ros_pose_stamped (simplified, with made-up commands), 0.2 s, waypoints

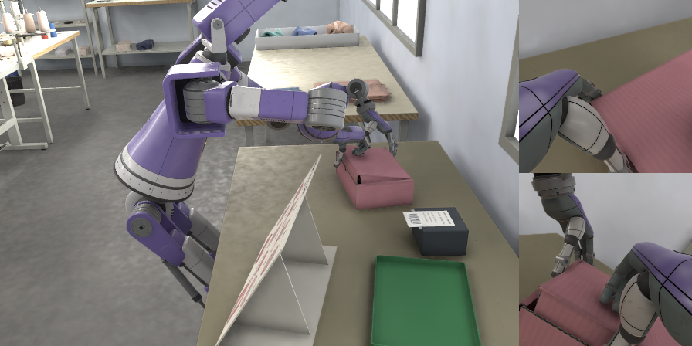R 514 44 902, 34 22 -91, 91 16 38, 57, tips 1 -32 107, 20 43 107, 6 37 96, -11 39 95. L 584 119 874, -31 -45 -84, -95 20 24, 96, tips 19 11 122, 21 -105 124, 4 -106 125, -13 -107 122. Base. Camera 202 -1489 1579, 0 90 -43, 100 -2 -5
right_pose: {position: {x: 0.5141, y: 0.0441, z: 0.9023}, orientation: {x: 0.617, y: 0.759, z: 0.197, w: 0.064}}
right_gripper: {position: 0.0570}
right_thumb: {thumb_x: 0.0010, thumb_y: -0.0321, thumb_z: 0.1074}
right_index: {index_x: 0.0203, index_y: 0.0433, index_z: 0.1067}
right_middle: {middle_x: 0.0058, middle_y: 0.0366, middle_z: 0.0957}
right_ring: {ring_x: -0.0107, ring_y: 0.0386, ring_z: 0.0947}
left_pose: {position: {x: 0.5844, y: 0.1193, z: 0.8735}, orientation: {x: 0.628, y: -0.724, z: 0.070, w: 0.275}}
left_gripper: {position: 0.0960}
left_thumb: {thumb_x: 0.0190, thumb_y: 0.0111, thumb_z: 0.1224}
left_index: {index_x: 0.0207, index_y: -0.1052, index_z: 0.1240}
left_middle: {middle_x: 0.0038, middle_y: -0.1060, middle_z: 0.1252}
left_ring: {ring_x: -0.0129, ring_y: -0.1070, ring_z: 0.1217}
base: {forward: 0.0000, left: 0.0000, turn_left: 0.000}

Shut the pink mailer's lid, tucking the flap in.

right_pose: {position: {x: 0.5115, y: 0.0427, z: 0.8940}, orientation: {x: 0.621, y: 0.762, z: 0.176, w: 0.050}}
right_gripper: {position: 0.0546}
right_thumb: {thumb_x: 0.0004, thumb_y: -0.0316, thumb_z: 0.1073}
right_index: {index_x: 0.0213, index_y: 0.0383, index_z: 0.1027}
right_middle: {middle_x: 0.0057, middle_y: 0.0366, middle_z: 0.0957}
right_ring: {ring_x: -0.0107, ring_y: 0.0386, ring_z: 0.0946}
left_pose: {position: {x: 0.5839, y: 0.1202, z: 0.8695}, orientation: {x: 0.627, y: -0.726, z: 0.071, w: 0.272}}
left_thumb: {thumb_x: 0.0125, thumb_y: 0.0074, thumb_z: 0.1227}
left_index: {index_x: 0.0205, index_y: -0.1059, index_z: 0.1242}
left_middle: {middle_x: 0.0038, middle_y: -0.1062, middle_z: 0.1252}
left_ring: {ring_x: -0.0128, ring_y: -0.1070, ring_z: 0.1217}
base: {forward: -0.0001, left: -0.0001, turn_left: 0.000}
